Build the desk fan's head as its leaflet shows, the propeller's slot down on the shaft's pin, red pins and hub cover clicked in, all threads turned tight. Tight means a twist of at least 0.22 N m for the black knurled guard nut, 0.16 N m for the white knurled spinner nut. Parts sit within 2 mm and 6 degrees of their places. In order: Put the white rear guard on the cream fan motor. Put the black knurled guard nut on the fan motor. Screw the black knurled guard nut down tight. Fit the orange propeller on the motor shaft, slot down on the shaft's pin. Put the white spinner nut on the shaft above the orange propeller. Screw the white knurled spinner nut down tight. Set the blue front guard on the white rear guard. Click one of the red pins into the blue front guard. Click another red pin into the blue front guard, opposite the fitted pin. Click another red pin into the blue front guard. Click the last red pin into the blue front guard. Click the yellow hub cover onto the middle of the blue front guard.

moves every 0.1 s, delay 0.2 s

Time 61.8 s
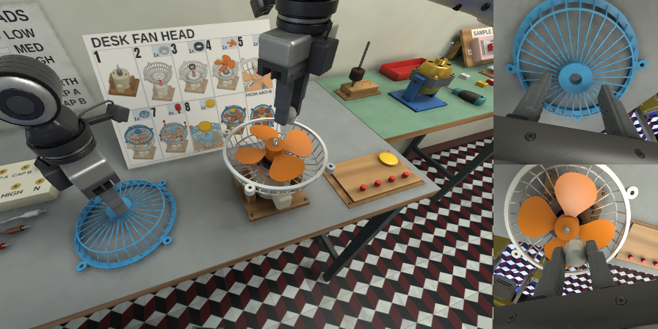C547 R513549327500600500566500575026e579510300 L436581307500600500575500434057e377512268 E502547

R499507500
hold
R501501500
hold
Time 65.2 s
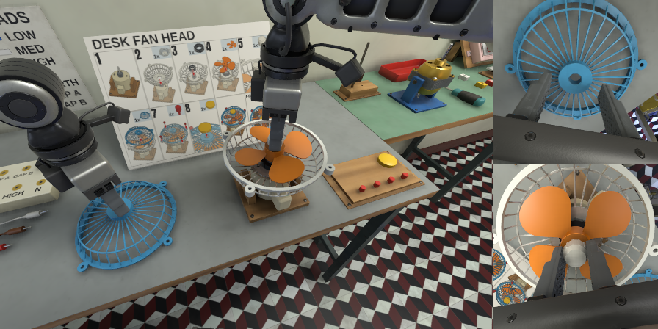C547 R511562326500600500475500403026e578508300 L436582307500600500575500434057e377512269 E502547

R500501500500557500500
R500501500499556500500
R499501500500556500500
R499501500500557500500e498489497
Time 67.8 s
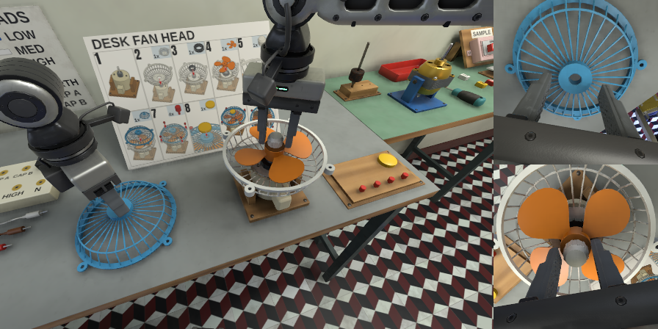C547 R511562326500600500400500500037e577504299 L436582307500600500575500434057e377512269 E502547

R500500500500444500500
R500500500500443500500
R500500500500443500500
R500500500501444500500
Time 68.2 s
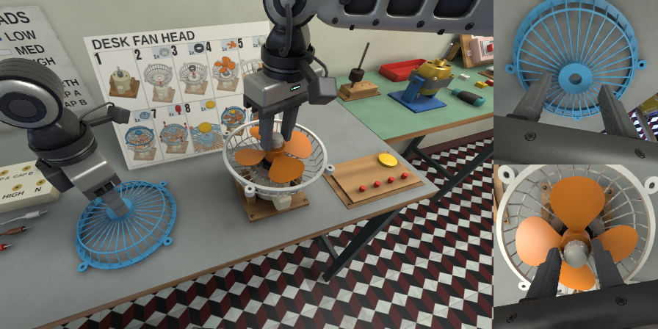C547 R511562326500600500432500427037e578507300 L436582307500600500575500434057e377512269 E502547

R500500500500444500500
R500500500500444500500
R500500500500444500500e500504501
R500500500500443500500
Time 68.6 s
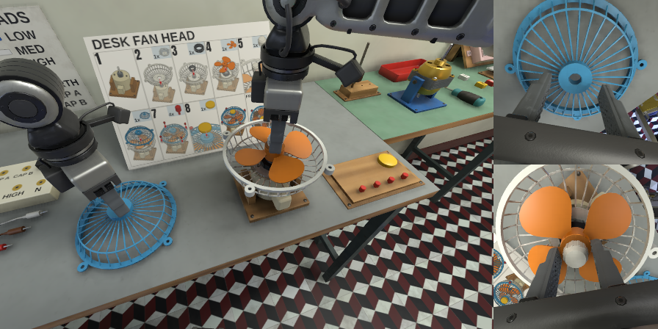C547 R511562326500600500507500400037e578510300 L436582307500600500575500434057e377512269 E502547

R500500500500443500500
R500500500500444500500
R500500500500444500500
R500500500500443500500
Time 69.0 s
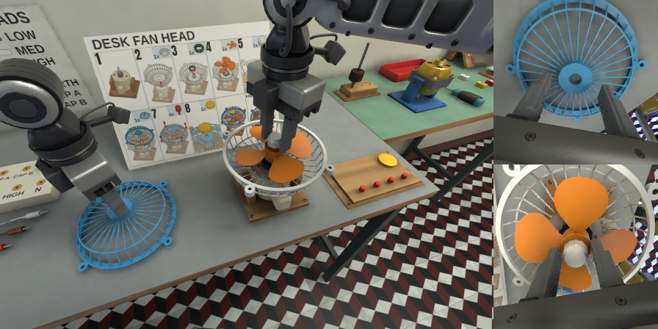C547 R511562326500600500579500438037e578513301 L436582307500600500575500434057e377512269 E502547

R500501500500443500500e501502500
R500500500500444500500
R500500500500444500500
R500500500500444500500
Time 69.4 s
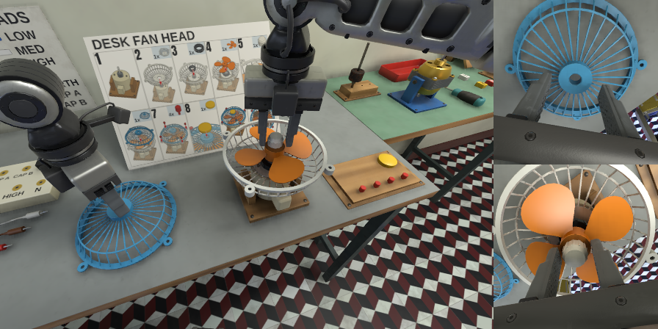C547 R511562326500600500599500516037e578514301 L436582307500600500575500434057e377512269 E502547

R500500500500447500500
R499500500500466500500
R500500500500491500484
R500500500500521500500
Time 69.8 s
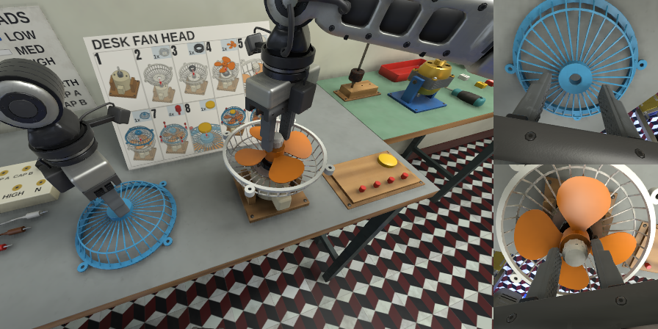C547 R511562326500600500565500576037e578517302 L436582307500600500575500434057e377512269 E502547

R500500500500544500500
R500500500500555500500
R500500500500556500500e500493499
R500500500500556500492
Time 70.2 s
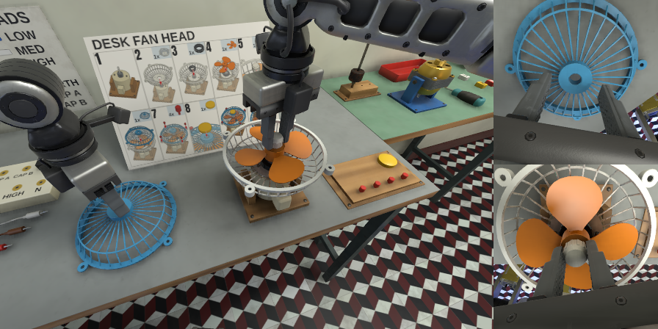C547 R511562326500600500590500544026e578516301 L436582307500600500575500434057e377512269 E502547

R500500500500557500500
R500500500500557500500
R500500500500557500500
R501500500500556500500e500492498
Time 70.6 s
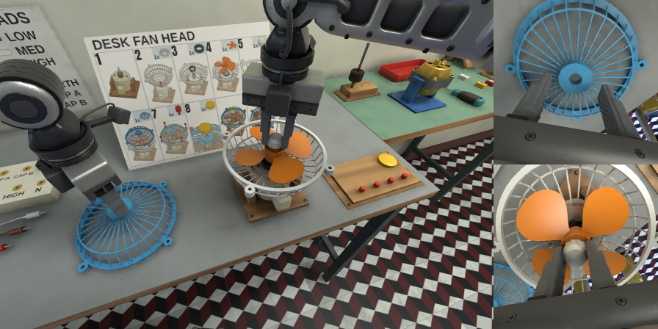C547 R511563326500600500593500463026e578514301 L436582307500600500575500434057e377512269 E502547

R501500500500556500500
R501500500499557500500
R501500500499557500500
R501500500500557500500
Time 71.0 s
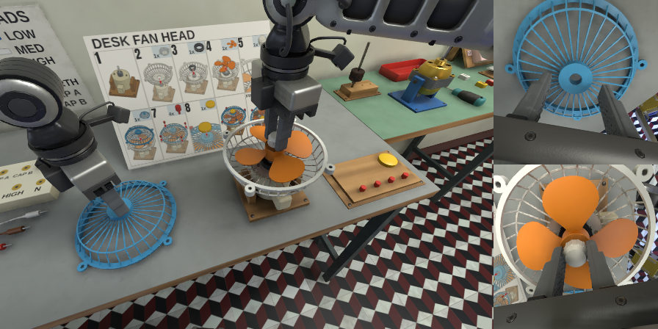C547 R511562326500600500536500407026e578511300 L436582307500600500575500434057e377512269 E502547

R501500500500556500500
R501500500499556500500e499491498
R501500500499557500500
R501500500500557500500
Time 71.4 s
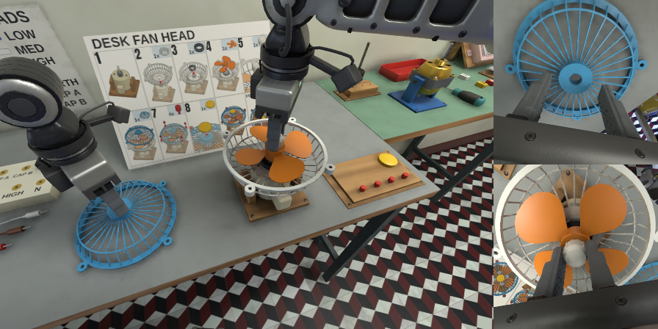C547 R511562326500600500447500415026e578508300 L436582307500600500575500434057e377512269 E502547

R500500499500556500500
R500500499499556500500
R500500499499557501500
R500500499500557500500
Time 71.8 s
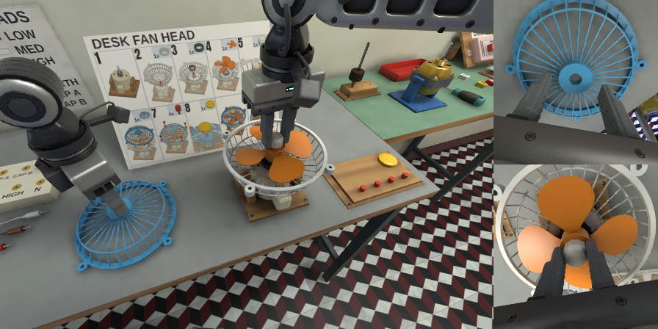C547 R511562326500600500402500482026e577505299 L436582307500600500575500434057e377512268 E502547

R500500499500556500500e499489497
R500500499500556500500
R500500499500556500500
R500500499500556500500
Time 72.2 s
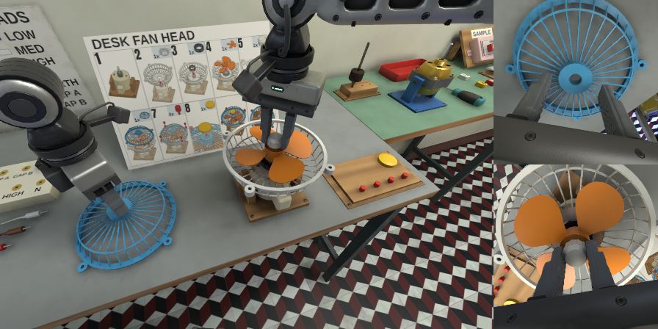C547 R511563326500600500420500560026e577501298 L436582307500600500575500434057e377512269 E502547

R500500499500553500511
R500500500500534500500
R500500500500513500500
hold
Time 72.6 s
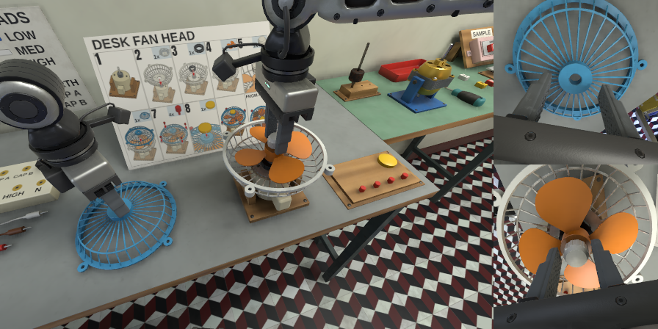C547 R511563326500600500478500597037e576498297 L436582307500600500575500434057e377512269 E502547

hold
hold
R500500500500477500500
R500500500500454500500
R500500500500444501500e502508502
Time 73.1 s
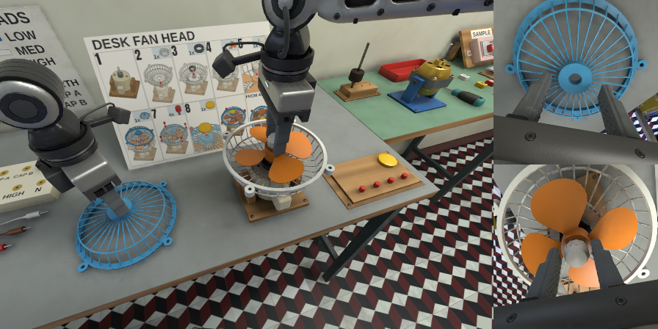C547 R511563326500600500476500597037e576499297 L436582307500600500575500434057e377512269 E502547

R500500501500444501500
R500500500501443500500
R500500500501443500500
R500500500500444500500
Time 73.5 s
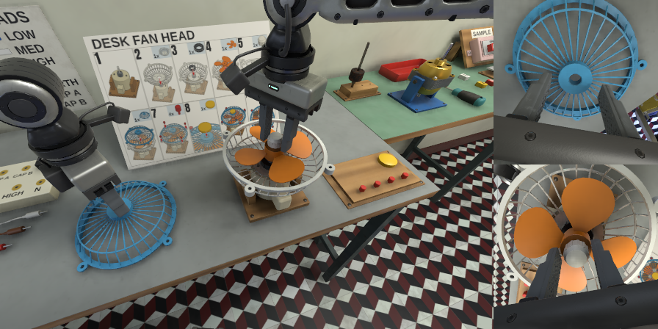C547 R511562326500600500414500550037e577502298 L436582307500600500575500434057e377512269 E502547

R500500500500444500500
R500500500500444500500
R500500500500443500500e502505501
R500500500500443500500
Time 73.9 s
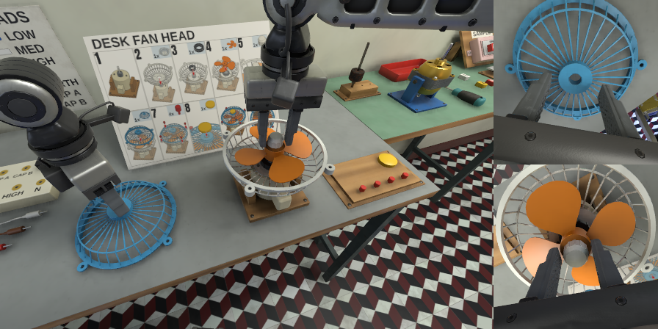C547 R511562326500600500402500480037e578505299 L436582307500600500575500434057e377512268 E502547

R500500500501444500500
R500501500500444500500
R500500500500444500500
R500500500500443500500
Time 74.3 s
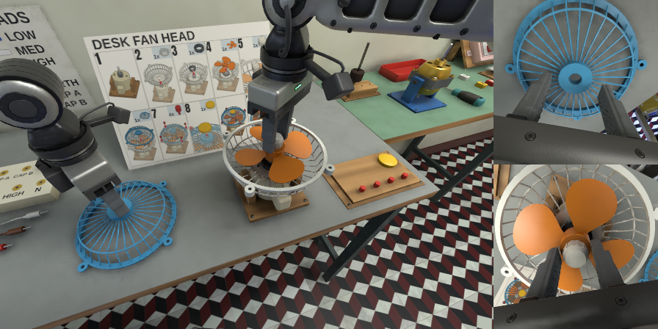C547 R511563326500600500457500410037e578509300 L436582307500600500575500434057e377512269 E502547

R500500500500443500500
R500500500500444500500
R500500501500444500500e501502500
R500500500500444500500
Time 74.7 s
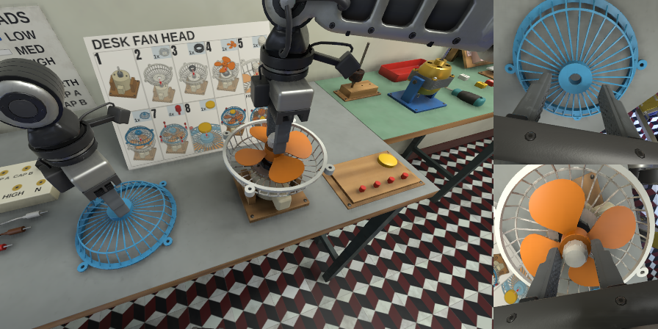C547 R511563326501600500528500404037e578512301 L436582307500600500575500434057e377512269 E502547

R500500500500444500500
R500500500500443500500
R500500500500443500500
R500500500500444500500
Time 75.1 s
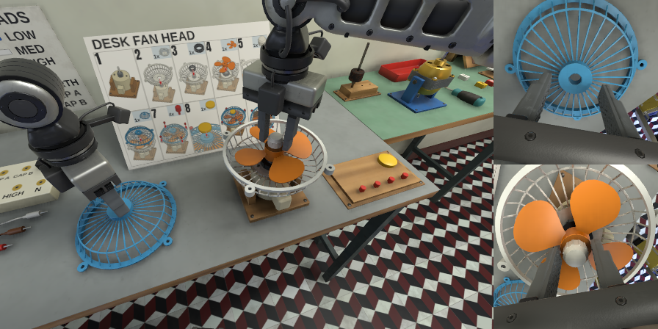C547 R511563326500600500594500465037e578514301 L436582307500600500575500434057e377512269 E502547

R500500500500444500500
R500500500500443500500
R500500500500447500500
R500500500500467500500
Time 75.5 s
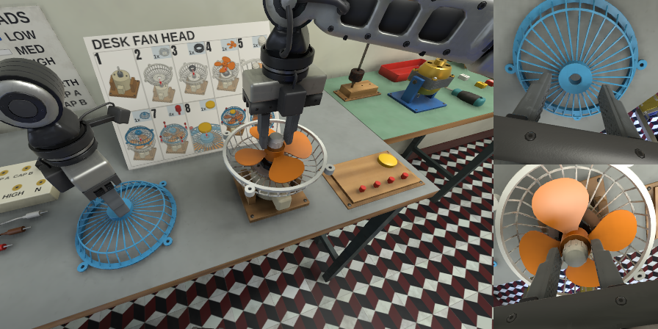C547 R511563326500600500593500536037e578516301 L436582307500600500575500434057e377512269 E502547

R500500500500491500484e499497500
R500500500500521500500
R500500500500544500500
R500500500500554500500
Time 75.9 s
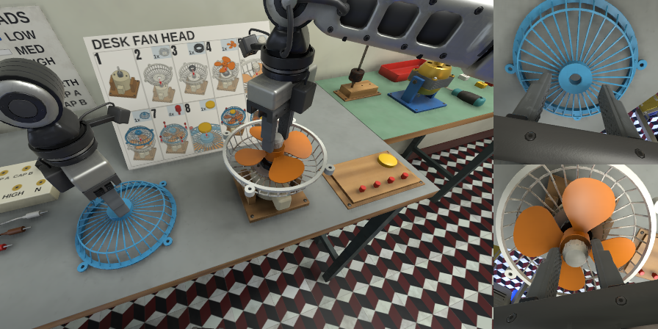C547 R511563326500600500565500576026e578517302 L436582307500600500575500434057e377512269 E502547

R500500500500556500493
R500500500500557500500
R501500500500557500500e500494499
R501500500500556500500
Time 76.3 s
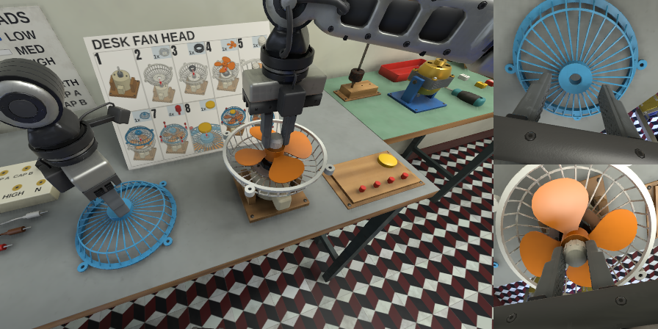C547 R511563326500600500599500514025e578515301 L436582307500600500575500434057e377512269 E502547

R501500500500556500500
R500500500499557500500 L500500500
R500500500499557500500e501492498
R501500500500557500500
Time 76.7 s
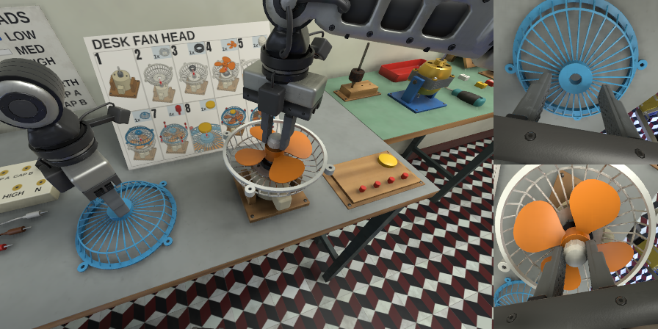C547 R511563326500600500571500429025e578513301 L436582307500600500575500434057e377512269 E502547

R501500500500556500500
R501500500499556500500
R501500500499557500500
R500500500499557500500
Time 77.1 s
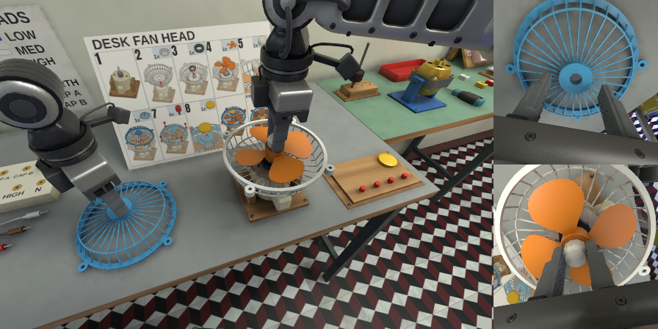C547 R511563326500600500496500400025e578510300 L436582307500600500575500434057e377512269 E502547

R500500500499556500500e501491497
R500500500500556500500
R500500500499557500500
R500500500500557501500
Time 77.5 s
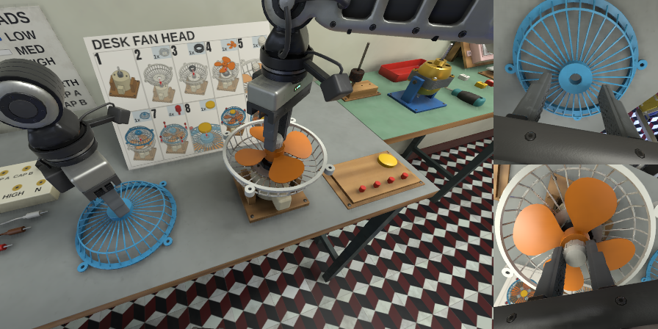C547 R511563326500600500424500435025e578506300 L436582307500600500575500434057e377512269 E502547

R500500500500556501500
R500500500500556500500
R500500500500557500500
R500500500500557501500e499488496
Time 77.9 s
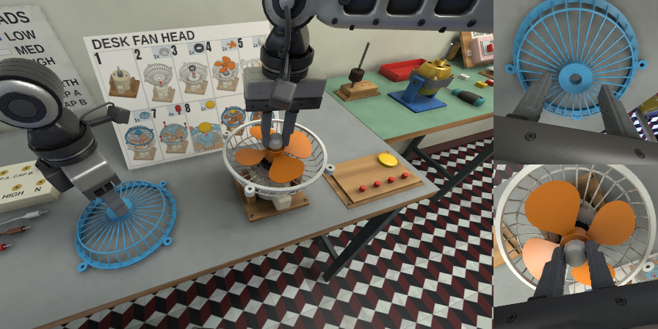C547 R511563326500600500401500513025e577504299 L436582307500600500575500434057e377512269 E502547

R500500500500556500500
R500500500500556500500
R500500500500553500512
R500500500500534500500
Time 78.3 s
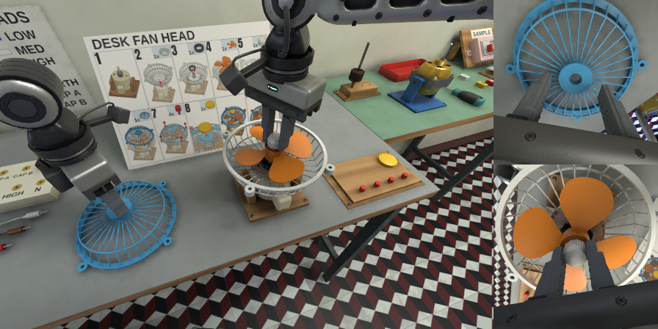C547 R511563326500600500442500582025e576499297 L436582307500600500575500434057e377512269 E502547

hold
hold
R500500500500500500500
hold
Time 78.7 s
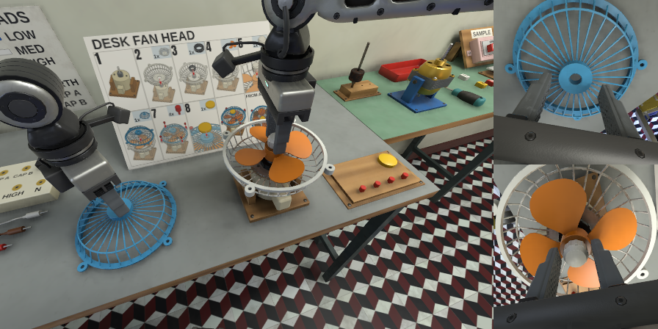C547 R511563326500600500479500598037e576498297 L436582307500600500575500434057e377512269 E502547

hold
R500500500500477500500
R500500500500454500500
R500500500500444500500
R500500500500444500500
R500500500500444500500
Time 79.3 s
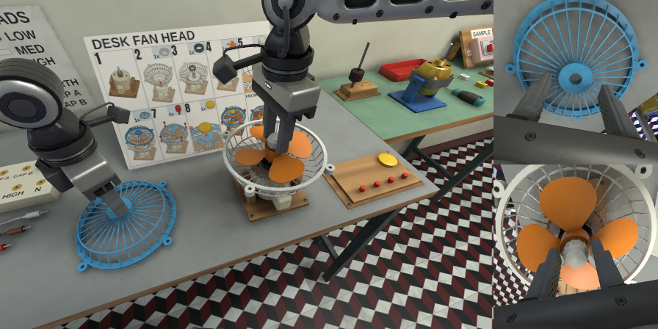C547 R511563326500600500449500586037e576500298 L436582307500600500575500434057e377512269 E502547

R500500500500444500500
R500501500500443500500e502505501
R501500500500443500500
R500500500500444500500
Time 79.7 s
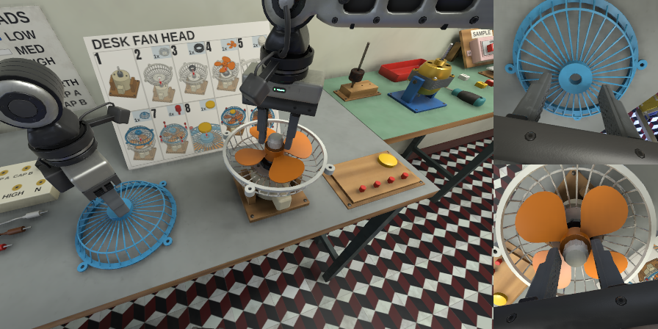C547 R511563326500600500401500511037e577504299 L436582307500600500575500434057e377512269 E502547

R500500500500444501500
R500500500500444501500
R500500500500444500500
R500500500501443500500
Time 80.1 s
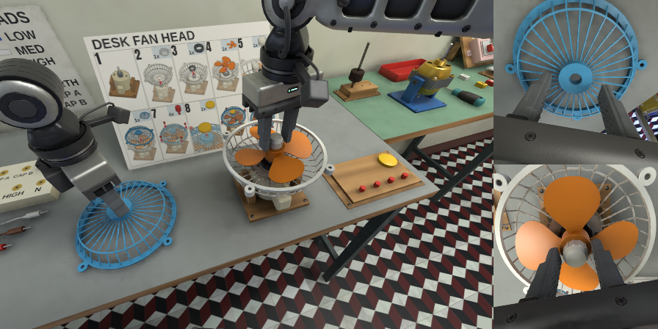C547 R511563326500600500425499434037e578508300 L436582307500600500575500434057e377512268 E502547

R500500500500443500500
R500500500500444500500
R500500500500444500500e499503501
R500500500500444500500
